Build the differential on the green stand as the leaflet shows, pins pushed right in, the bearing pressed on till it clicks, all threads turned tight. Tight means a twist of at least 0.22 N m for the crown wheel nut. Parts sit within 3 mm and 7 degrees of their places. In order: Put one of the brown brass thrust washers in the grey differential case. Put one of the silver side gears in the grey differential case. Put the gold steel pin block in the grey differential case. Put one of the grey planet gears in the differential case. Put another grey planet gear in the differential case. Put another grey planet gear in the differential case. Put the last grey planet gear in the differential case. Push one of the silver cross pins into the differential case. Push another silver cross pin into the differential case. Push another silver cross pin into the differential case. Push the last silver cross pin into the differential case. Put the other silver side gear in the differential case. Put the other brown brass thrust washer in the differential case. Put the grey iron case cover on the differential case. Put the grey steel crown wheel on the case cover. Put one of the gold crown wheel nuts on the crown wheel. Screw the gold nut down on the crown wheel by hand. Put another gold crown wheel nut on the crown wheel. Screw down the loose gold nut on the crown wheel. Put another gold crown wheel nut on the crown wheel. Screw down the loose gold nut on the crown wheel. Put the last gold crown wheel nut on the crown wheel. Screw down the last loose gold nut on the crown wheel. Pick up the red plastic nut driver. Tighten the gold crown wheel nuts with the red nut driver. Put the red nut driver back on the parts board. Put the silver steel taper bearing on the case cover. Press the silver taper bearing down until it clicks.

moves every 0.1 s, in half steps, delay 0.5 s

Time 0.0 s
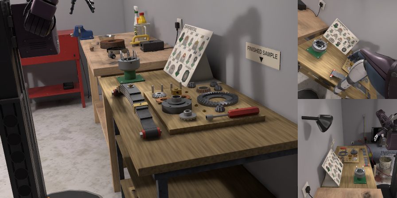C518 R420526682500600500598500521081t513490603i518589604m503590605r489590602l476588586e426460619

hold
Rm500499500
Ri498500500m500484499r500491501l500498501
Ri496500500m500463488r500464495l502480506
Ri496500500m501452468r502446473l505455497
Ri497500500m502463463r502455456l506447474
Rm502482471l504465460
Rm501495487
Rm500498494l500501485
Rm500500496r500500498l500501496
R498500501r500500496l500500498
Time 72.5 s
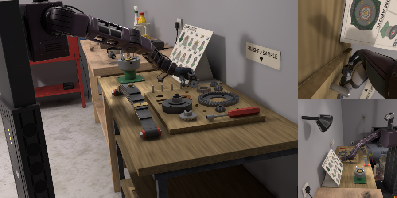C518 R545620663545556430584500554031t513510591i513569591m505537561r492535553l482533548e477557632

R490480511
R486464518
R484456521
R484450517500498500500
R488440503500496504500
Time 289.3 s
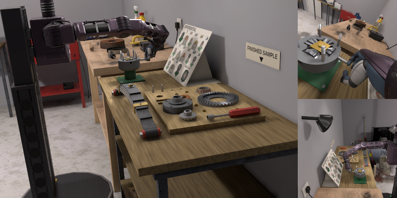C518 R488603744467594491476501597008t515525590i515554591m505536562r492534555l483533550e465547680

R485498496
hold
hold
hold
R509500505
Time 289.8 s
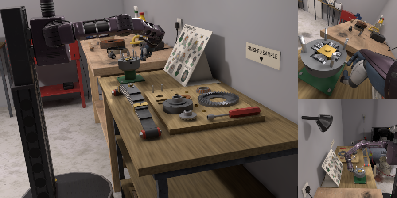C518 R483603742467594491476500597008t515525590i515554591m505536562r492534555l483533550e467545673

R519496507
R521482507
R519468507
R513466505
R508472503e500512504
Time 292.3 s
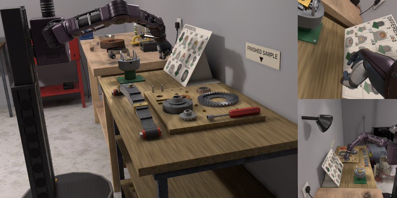C518 R513596705506597476540520590011t514523590i515557592m505536562r492534555l483533550e465527644

R496498502
hold
R496496502
hold
hold
hold
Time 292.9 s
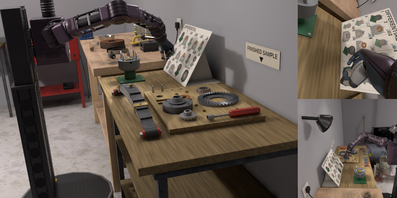C518 R515596703508596474543520588011t514523590i515557592m505536562r492534555l483533550e465527643

B497503497
B490512489
B480525478
B472537469
B466544463
B465545461
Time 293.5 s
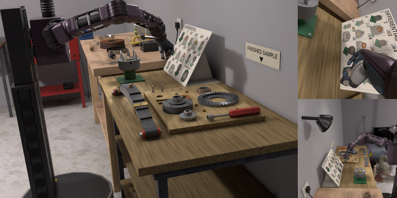C518 R515596702508596474543520588011t514523590i515557592m505536562r492534555l483533550e464527643

B467542463
B474534470
B483523480
B493510491
hold
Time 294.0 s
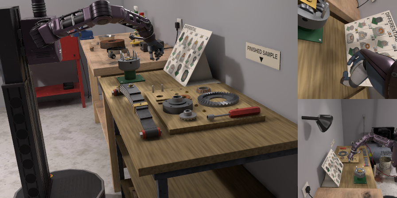C518 R497595701506596473553520583011t514523590i515557592m505536562r492534555l483533550e441527647

R505504496
hold
hold
hold
hold
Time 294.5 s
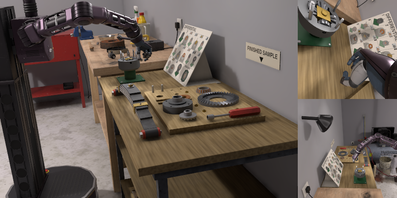C518 R487595701504596473558520579011t514523590i515557592m505536562r492534555l483533550e428527650

hold
hold
hold
R498500501
R503502488496506495500e498506492
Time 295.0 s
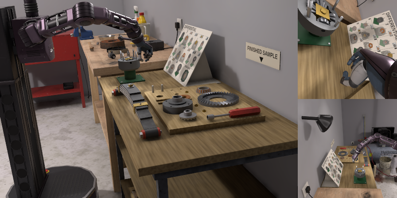C518 R488596701504596473558520579011t514523590i515557592m505536562r492534555l483533550e428527650

R512508470493512490500e497510484
R522516449488522484500e496518478
R530522432484530476500e497524475
R537528416480536472500e496530473
R542530407478540468500e498538477
R544530401475542467500e502542486
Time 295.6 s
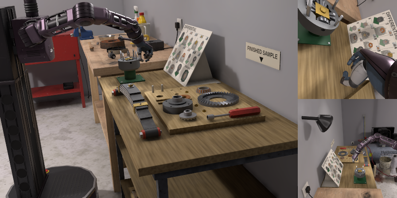C518 R489596699505596471560520577011t514523590i515557592m505536562r492534555l483533550e428528649

R544530403476542469500e505538497
R542528411477538471500e506538504
R535524425481532474500e505548502
R524518444484524481500
R515510462489516487500
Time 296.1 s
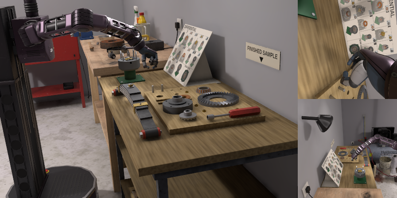C518 R498603678514588454584514553011t514523590i515557592m505536562r492534555l483533550e427537643

R507504483
R501500497498502496500
hold
hold
hold
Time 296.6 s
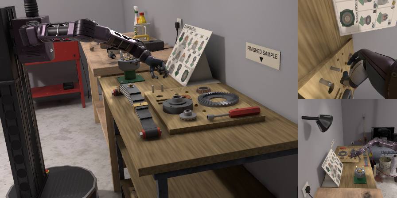C518 R508609658516576436597502526011t514523590i515557592m505536562r492534555l483533550e428546644

R498498501
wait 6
R500500500
hold
R499498503
hold
R497500504
R495514503
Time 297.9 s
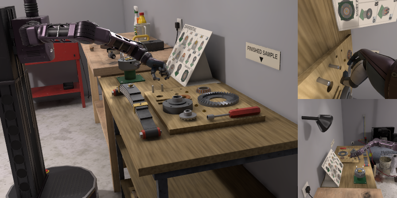C518 R508609656516574435597500524011t514523590i515557592m505536562r492534555l483533550e429546644

R493526503
R495532503
R497530504
R499528503
R496528502
R496524502
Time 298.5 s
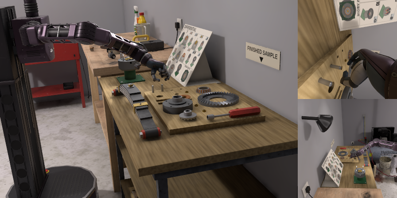C518 R508612656516574435597500524011t514523590i515557592m505536562r492534555l483533550e429548644

R498520501
R498512501
hold
hold
Rt500504500i500495500
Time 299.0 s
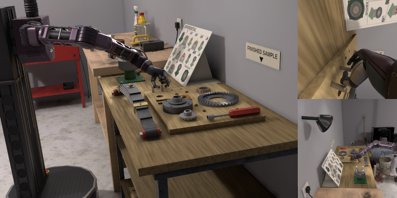C518 R508620656516574435597500524011t514523590i515557592m505536562r492534555l483533550e429553646

hold
Ri500495500
Rt501502500i501495500
Ri501495500
Rt501502500i501495500
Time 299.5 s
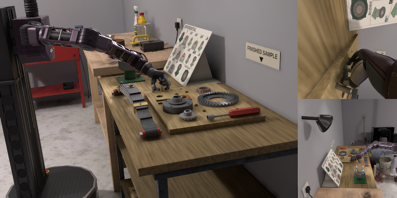C518 R508621657516574435597500524010t514523590i515556592m505536562r492534555l483533550e429554646

Rt500497500i500495500
Ri500495500
Rt500500499i500498499
Rt500505499i501496497m500500498r500500498l500500498
Rt500508498i501494496m500500497
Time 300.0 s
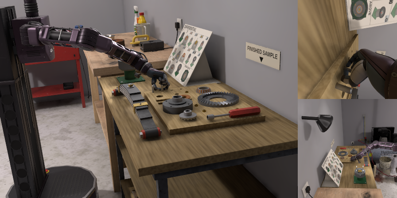C518 R508621657516574435597500524002t515528590i516548592m505536562r492534555l483533550e429554646

Ri501494496r500500497l500500498
Rt501507497i502493496m500500497l500500498
Rm500500497r500500498
Rr500500498l500500498
Rm500500497r500500498
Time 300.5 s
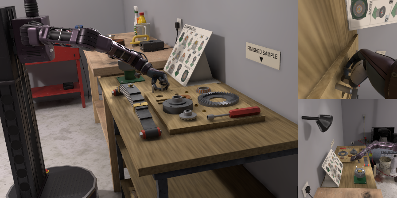C518 R508622656516574435597500524001t515528590i515546592m506536561r492534554l482533549e429554646

Rr500500498l500501498
hold
Rm500500498r500500498l500501498
R496498502
R496490502
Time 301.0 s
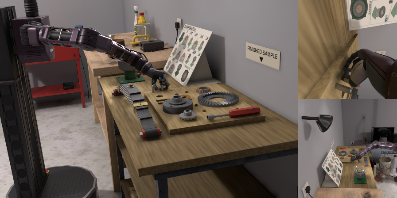C518 R508621656516574435597500524000t515529590i518547592m506537557r492533551l482533546e429554646

R497480504m500501499r499501499l500501499
R497472504501500502500
R497472504503500501500e502476499
R499480498512500503500e497484488
R499490494525500506500r500501499l500500499e491492477
R501498488533502509500
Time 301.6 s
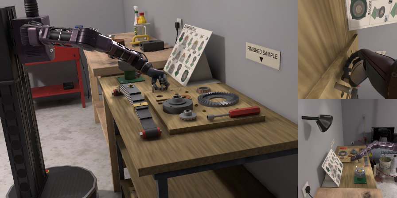C518 R508620656516574435597500524000t515529590i518547592m506537554r492534548l482535544e429553646

R501498488536500510500
R500500491536500510500
R502498490535500508500
R502498490535500508500
R502498490537500507500
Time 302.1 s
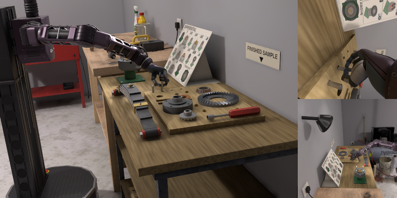C518 R508616655512584447597500523000t515529590i518546592m506537553r491535547l482535543e427550642

R501500488537500509500
R499500489535500508500t502506497r500501500
R499504489529500506500
R501506488524500504500
R500512491
